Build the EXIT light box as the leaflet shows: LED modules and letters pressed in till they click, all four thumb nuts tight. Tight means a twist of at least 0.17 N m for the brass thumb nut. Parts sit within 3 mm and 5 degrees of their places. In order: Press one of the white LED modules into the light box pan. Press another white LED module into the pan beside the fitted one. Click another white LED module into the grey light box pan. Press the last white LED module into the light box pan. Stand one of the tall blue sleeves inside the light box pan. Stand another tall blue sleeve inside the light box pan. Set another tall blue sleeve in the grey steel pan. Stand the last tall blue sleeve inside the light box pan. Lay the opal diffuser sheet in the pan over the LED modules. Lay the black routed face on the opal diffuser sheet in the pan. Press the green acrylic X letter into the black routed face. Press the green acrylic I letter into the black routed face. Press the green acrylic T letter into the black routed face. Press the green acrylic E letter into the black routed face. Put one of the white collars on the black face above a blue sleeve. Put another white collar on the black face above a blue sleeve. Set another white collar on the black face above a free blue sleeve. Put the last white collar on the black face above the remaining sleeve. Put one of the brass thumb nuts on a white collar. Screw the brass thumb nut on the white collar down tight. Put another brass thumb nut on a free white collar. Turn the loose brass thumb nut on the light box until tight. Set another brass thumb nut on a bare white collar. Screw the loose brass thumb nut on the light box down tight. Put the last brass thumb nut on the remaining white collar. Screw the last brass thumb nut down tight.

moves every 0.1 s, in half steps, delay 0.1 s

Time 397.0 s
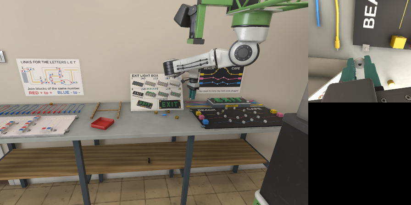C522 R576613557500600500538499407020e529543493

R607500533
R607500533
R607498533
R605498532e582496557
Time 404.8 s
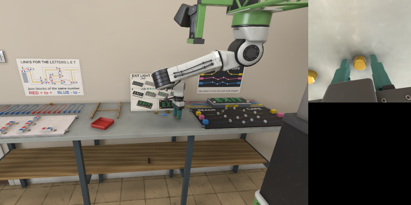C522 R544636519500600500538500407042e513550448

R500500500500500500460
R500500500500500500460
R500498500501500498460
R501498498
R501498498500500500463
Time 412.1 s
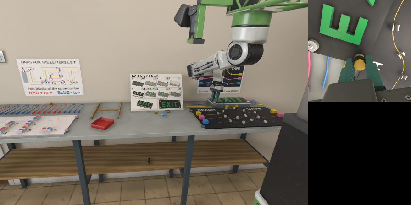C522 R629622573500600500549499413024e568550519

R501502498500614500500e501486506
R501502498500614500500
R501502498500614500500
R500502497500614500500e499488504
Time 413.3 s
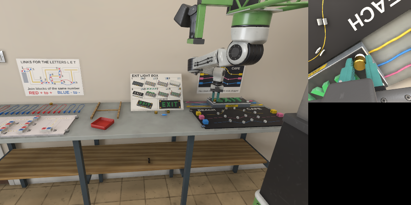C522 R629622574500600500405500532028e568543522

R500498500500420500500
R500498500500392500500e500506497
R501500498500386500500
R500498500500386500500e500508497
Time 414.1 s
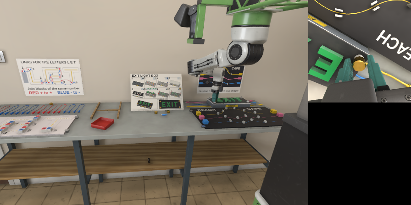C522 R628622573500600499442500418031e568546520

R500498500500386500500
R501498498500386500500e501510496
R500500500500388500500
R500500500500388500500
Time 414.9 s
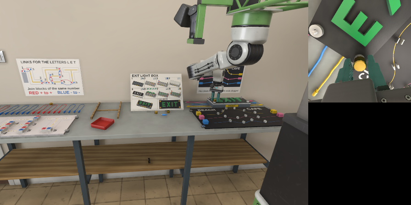C522 R629622573500600500587500451031e568552518

R500500500500386500500
R500498500500386500500e505516494
R500498500500388500500
R500498500500388500500
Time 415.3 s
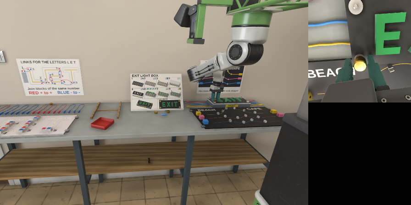C522 R629623573500600500595500532031e569556516

R501502498500386500500e506520492
R500500500500386500500
R500498500500388500500
R500498500500388500500e506518492
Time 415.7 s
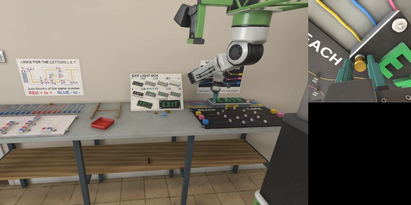C522 R629623573500600500540500592031e570560515

R500500500500392500488
R500500500500418500500
R501500498502448501500
R500498500502474501500
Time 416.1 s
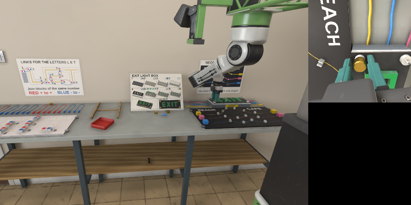C522 R629623573500600500467500594031e572564513

hold
hold
hold
hold
R500500500500548500500e494486505
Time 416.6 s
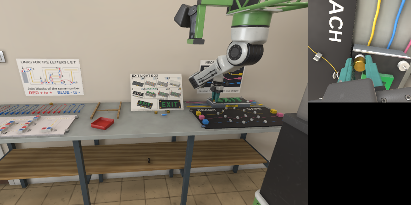C522 R629622573500600500456500590024e572565513

R500500500500594500500
R500500500500612500500
R500500500500612500500e490478510
R500500497500612500500
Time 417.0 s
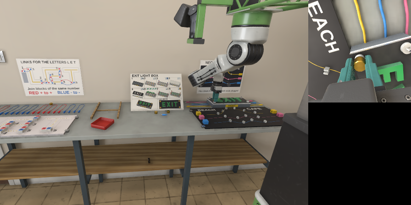C522 R629622573500600501499499600024e571562514

R500500497500614500500
R500500497499614502500e495476511
R500500497499614502500
R500500497500614500500
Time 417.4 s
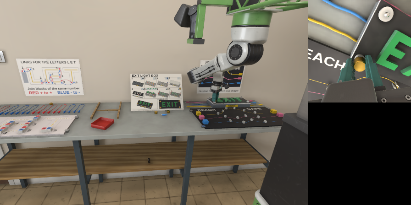C522 R629622573500600500580499560024e569557516

R500500497500612500500e496480509
R500500497499612502500
R500500497499614502500
R500500497500614500500e497482508
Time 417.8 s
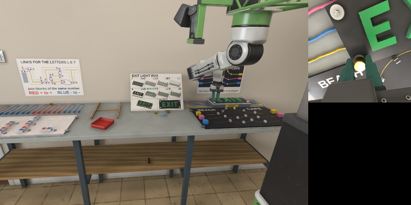C522 R629622573501600500598499481024e568553518

R500500497500614500500
R500500497499612502500
R500500497499612502500e501484506
R500500497500614500500
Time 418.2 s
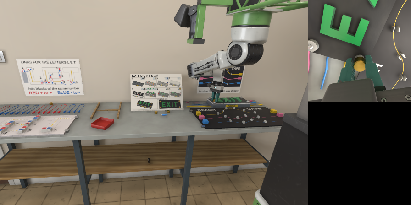C522 R629622573501600500551499414024e568550519

R498502499500614500500
R498502499500614500500e498484506
R498502499502614501500
R498502499502612501500
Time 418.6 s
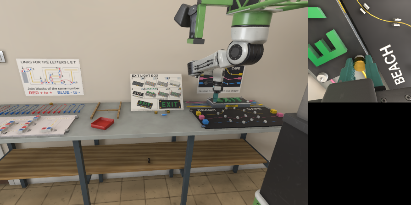C522 R629622573500600499481499402024e568547520

R498502499500612500500
R498502499500614500500e501486506
R498502499500614500500
R498502499502614501500
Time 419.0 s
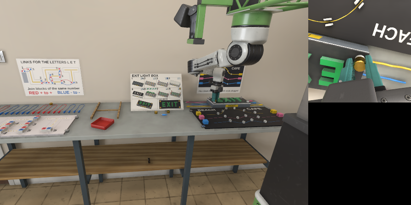C522 R629623573500600500409500458024e568544521

R498502499502608501510e500490503
R498502499500582500507
R498502499499544502500
R498502499499478502500
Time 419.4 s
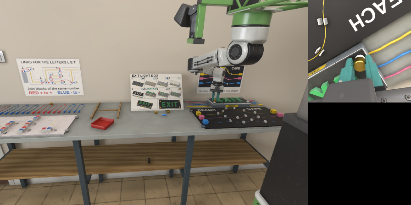C522 R629623573500600500405500531024e568542522

R501498498500420500500
R500498500500392500500e498504499
R500498500500388500500
R502498501500388500500
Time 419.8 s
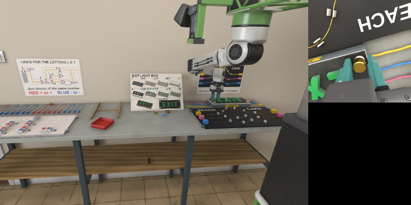C522 R628623573500600500401500488031e568543521

R501500498500386500500
R500500500500386500500e500506497
R500500500500386500500
R500498500500386500500
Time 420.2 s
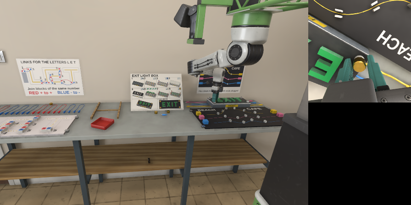C522 R629623573500600499434500425031e568546520

R501500498500388500500
R501498498499388502500e502510497
R500500500499388502500
R500498500500386500500
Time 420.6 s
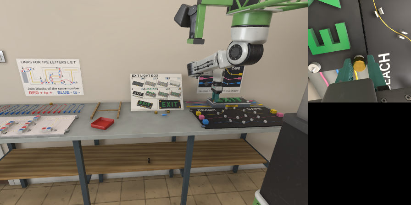C522 R629623573500600499522499402031e568549519

R500500500500386500500e500514493
R500500500500388500500
R500500500500388500500
R501500498500386500500e502516494
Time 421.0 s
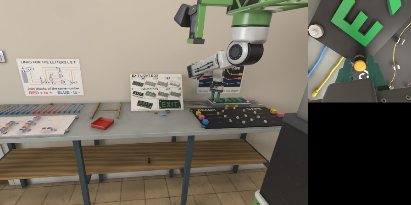C522 R629623573500600500587500451031e568552518

R500498500500386500500
R500498500500388500500
R500500500500388500500e505516494
R500500500500386500500
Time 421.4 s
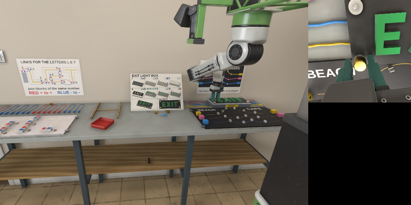C522 R629623573501600500595499532031e569556516

R498500499500386500500
R500500500500386500500e506518492
R501500498500388500500
R500498500500388500500
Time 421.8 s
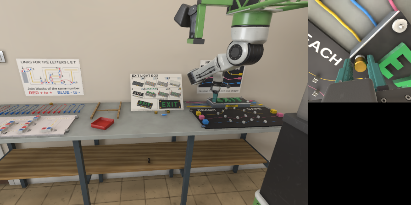C522 R628623573500600500540500592031e570560515

R501498498500392500488e509518491
R500498500500418500500
R500500500500448500500
R500500500500474500500
